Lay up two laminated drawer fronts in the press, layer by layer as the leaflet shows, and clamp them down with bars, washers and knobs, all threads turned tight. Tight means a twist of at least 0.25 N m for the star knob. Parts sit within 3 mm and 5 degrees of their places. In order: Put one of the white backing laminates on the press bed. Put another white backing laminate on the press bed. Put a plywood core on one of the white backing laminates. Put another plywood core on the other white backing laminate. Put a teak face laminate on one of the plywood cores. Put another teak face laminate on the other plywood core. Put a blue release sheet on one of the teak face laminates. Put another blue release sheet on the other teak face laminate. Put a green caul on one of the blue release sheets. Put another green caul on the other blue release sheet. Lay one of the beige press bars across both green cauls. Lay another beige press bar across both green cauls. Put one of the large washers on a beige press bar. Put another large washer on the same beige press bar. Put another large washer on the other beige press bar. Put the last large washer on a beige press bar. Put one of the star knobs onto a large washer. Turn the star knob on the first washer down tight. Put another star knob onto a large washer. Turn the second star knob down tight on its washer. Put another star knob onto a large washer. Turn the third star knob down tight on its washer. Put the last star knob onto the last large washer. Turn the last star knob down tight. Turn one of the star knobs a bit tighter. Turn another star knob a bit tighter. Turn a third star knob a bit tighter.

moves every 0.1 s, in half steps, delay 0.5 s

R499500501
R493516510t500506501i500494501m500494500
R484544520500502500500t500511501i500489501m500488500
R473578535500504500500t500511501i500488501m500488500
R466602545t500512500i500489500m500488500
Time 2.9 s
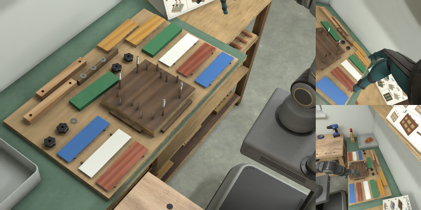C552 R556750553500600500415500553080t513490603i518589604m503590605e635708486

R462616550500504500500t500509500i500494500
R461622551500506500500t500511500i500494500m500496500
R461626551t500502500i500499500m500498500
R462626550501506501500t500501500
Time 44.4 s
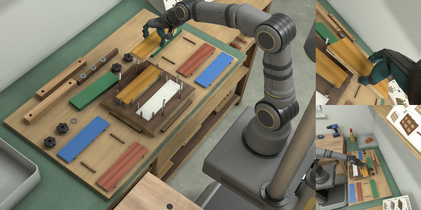C552 R511783538500600501420499560049t512508604i518570605m503571606e591710474

R509598455
R504592480
R501566493
R498540496
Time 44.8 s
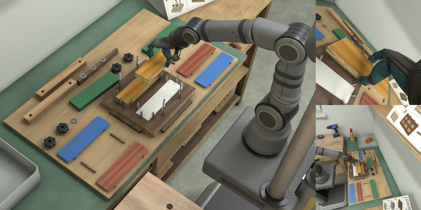C552 R516786513500600501420499560049t512508604i518570605m503571606e600708463

R499518498
hold
hold
hold
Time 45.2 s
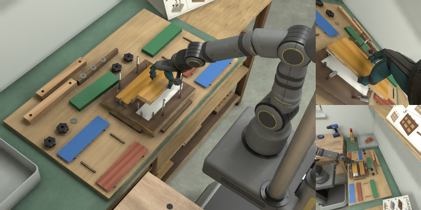C552 R517800508500600500420500560049t512508604i518570605m503571606e596708466

hold
R499506503504502498500t503524496
R496514502506502499500
R496518502
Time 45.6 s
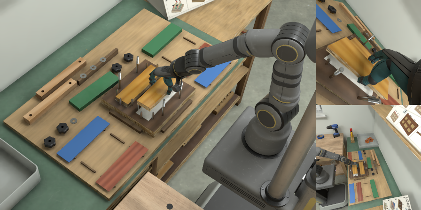C552 R517804507500600500420500560049t512508604i518570605m503571606e595708467

R498518501
R500516500
R500518500
R500518500
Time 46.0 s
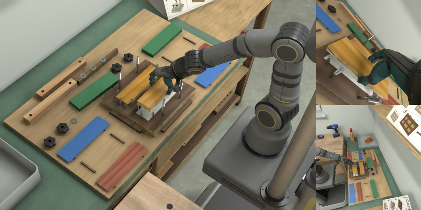C552 R517805507501600501420500561049t513508604i518570605m503571606e594708467

R499518503
R501522502
R501528502
R501532502
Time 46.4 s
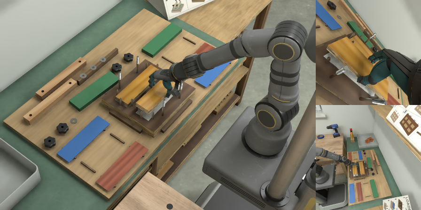C552 R517808507501600503421499561049t513508604i518570605m503571606e592709469

R501532502
R498522501
R500512500
hold
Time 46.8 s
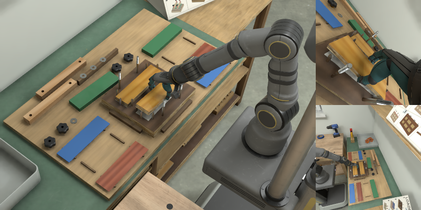C552 R517811507501600503420499561049t513508604i518570605m503571606e590709471

hold
hold
hold
Rt500512499i500493499m500496499
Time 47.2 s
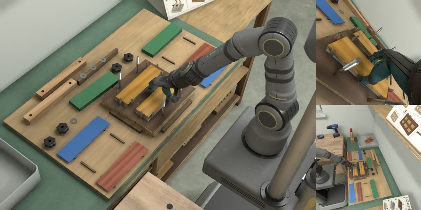C552 R516816507501600503420499561049t513508604i518570605m503571606e587710473

R499498503t500499500i500499500m500499500
Ri500501500m500501500
R499492503t500499500i500501500m500502500
R501470502t500499500i500502500m500503500
R501442502500502500500t500498500i500503500m500503500
R501420502t500494500i500506500m500505500
R502410504t500496500i500504500m501503500
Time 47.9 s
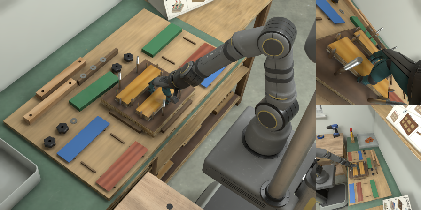C552 R517816507501600503420499561052t513507604i518571605m503571605e587710473

R504408507
R512402521
R523402538498498501500
R541422564t500501500
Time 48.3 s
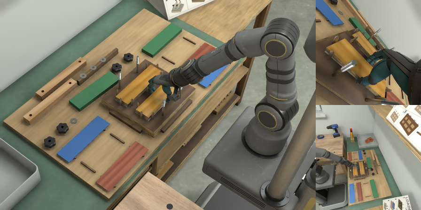C552 R517810508501600503421499561056t513505604i518574605m503574606e592709469

R554454587
R562492601497498499500
R564522607
R564544607
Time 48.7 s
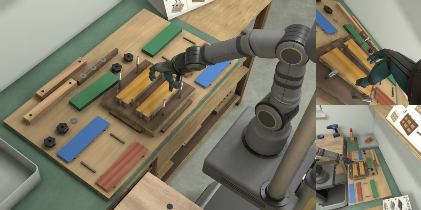C552 R518795510501600503421499562063t513501604i518577605m504577605e600708462

R565554604500498500500
R562560603
R562562603
R562562603500500500500
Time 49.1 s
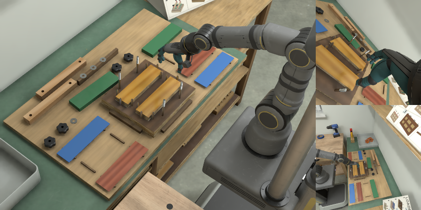C552 R526788523500600502421499561062t513502604i518577605m504577605e603708464

R562562603
R562562601
R559562596
R548562579
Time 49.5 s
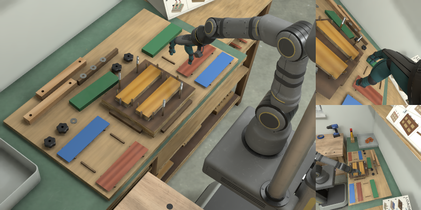C552 R537796540500600501420500560062t513502604i518577605m504577606e596709472

R535560556
R521546532
R511528517
R504512507
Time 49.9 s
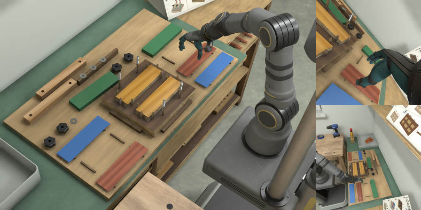C552 R547807556500600500420500560062t513502604i518577605m504577605e587713485

hold
hold
hold
hold
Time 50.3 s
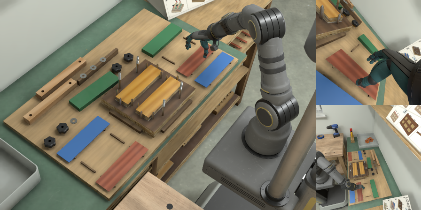C552 R553816565500600500420500560062t513502604i518577605m504577605e584718494

hold
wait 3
R499520498498498501500t500506500i500494500m500495500
R501536497
R501536497i500494500m500495500
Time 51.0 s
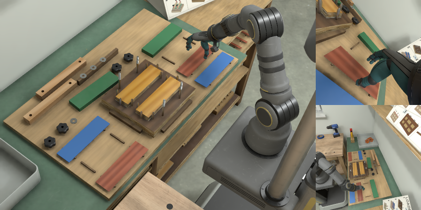C552 R553817566500600501420500560062t513502604i518577605m504577605e584718494

R502524499t500501500i500499500m500498500
R500518500t500509500i500494500m500497499
R500520500t500502500i500498500m500498500
R500516500t500509500i500493500m500496500
R500510500t500498500i500501500m500499500
hold
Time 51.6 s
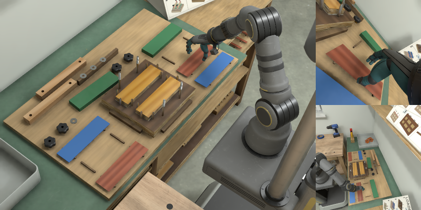C552 R553822565500600500420500560051t513507604i518571605m504572606e583720497

hold
hold
Rt500504500i500495500m500495500
hold
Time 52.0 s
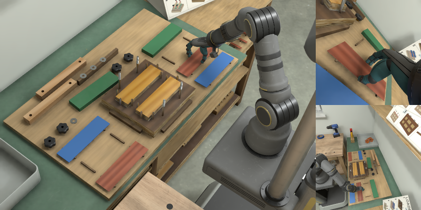C552 R553824565500600500420500560043t513512604i518567605m504569605e583721498

Rt500505500i499500500m499500500
Ri500502500m500501500
hold
Rt500504500
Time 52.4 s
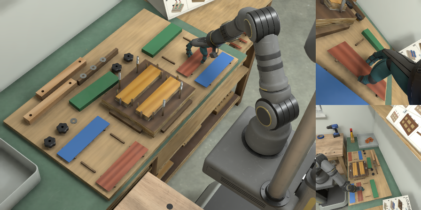C552 R553824565500600500420500560044t513511604i518568605m504568605e583721498

Rt500504500
Rt500501500
Rt501504500i500497500m500499500
Rt501508499i500494500m500497500
Rt501511499i500493500m500496500
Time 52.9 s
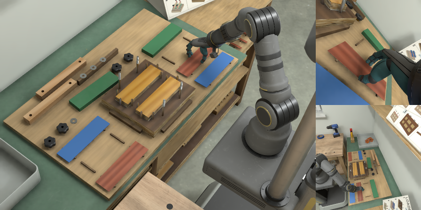C552 R553824565500600500420500560042t512513604i518567605m504568605e583721498

hold
R498500501
R498492501
R498476501
R498454501
R489428492
R471406477
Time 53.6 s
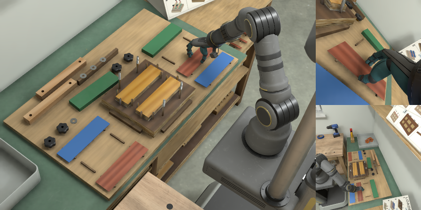C552 R553824565499600500420499560040t513513605i518565606m504567605e583721498

R450396458
R431398443
R416414430
R404434420
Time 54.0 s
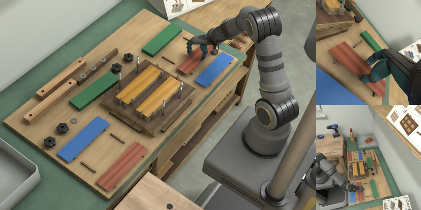C552 R552816565500600500420500560040t513514605i518566606m504568606e584718495

R397454415
R391464411
R390470409
R389470408
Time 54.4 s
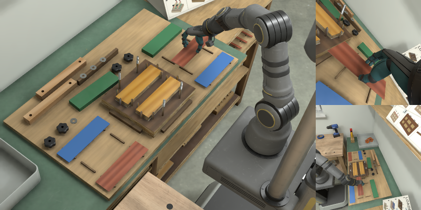C552 R543801557500600500420500560040t513514605i518566606m504568606e588712482

R390470409499500503500
R390472409
R395490414
R405522422
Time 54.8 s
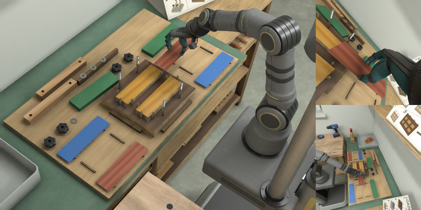C552 R525795543500600500420500560040t513514605i518566606m504568606e589710474

R429554442
R458576465
R482570487
R496552497
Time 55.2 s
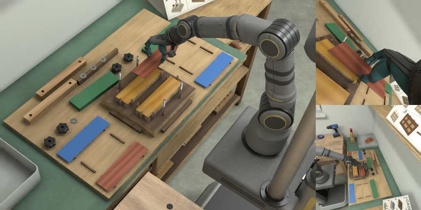C552 R508790528499600500419499559040t513514605i518566606m504568606e586710471

R500528500
hold
hold
hold
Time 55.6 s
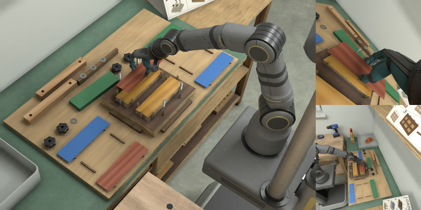C552 R498800520499600500420500560040t513514605i518566606m504568606e577713470

hold
hold
R503508501
R504514503503502501500
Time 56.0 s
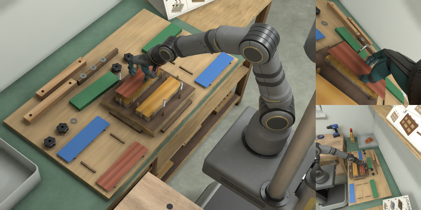C552 R498804520499600500420499560040t513514605i518566606m504568606e576714471

R504520503
R501520502
R501518502
R501518502
R501518502
R501518502
R500516500
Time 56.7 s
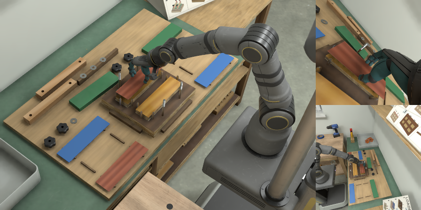C552 R498806520499600501420498560040t513514605i518566606m504568606e574714470

R501514502
hold
hold
hold
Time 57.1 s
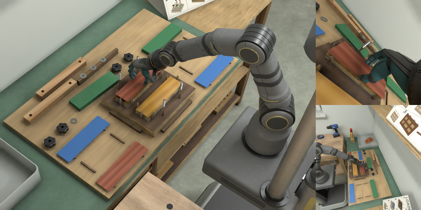C552 R499809520499600501420498560040t513514605i518566606m504568606e573715471

hold
R500498500t500506499i499497499m500498499
Rt500500499i500500499m500499499
R500492500t500496500i500502500m500500499
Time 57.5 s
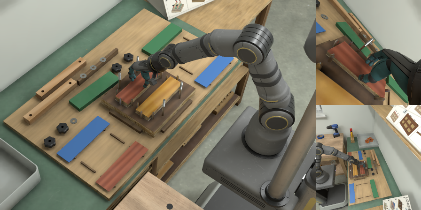C552 R499811520499600501420498560040t513514605i518566606m504568606e572716472

R499464494t500495500i500503500
R497436481m500501500
R491424446t500498500
R488436412499500498500
R481466382
R481494367
